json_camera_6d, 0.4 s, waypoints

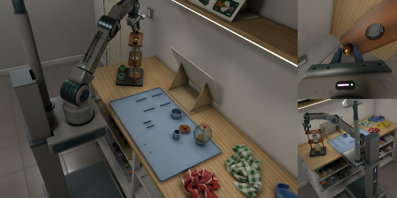R -87 -490 1667, 10 55 83, -56 72 -41, 36. Base. Camera 1024, 7 -78 -63
{"arm": {"position": [-0.087, -0.490, 1.667], "rotation": [0.819, 0.425, -0.385, -0.564, 0.718, -0.409], "gripper": 0.036}, "base": [0.000, 0.000, 0.000]}

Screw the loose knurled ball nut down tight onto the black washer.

{"arm": {"position": [-0.086, -0.490, 1.667], "rotation": [0.957, -0.281, 0.067, 0.270, 0.788, -0.554], "gripper": 0.036}, "base": [0.000, 0.000, 0.000]}
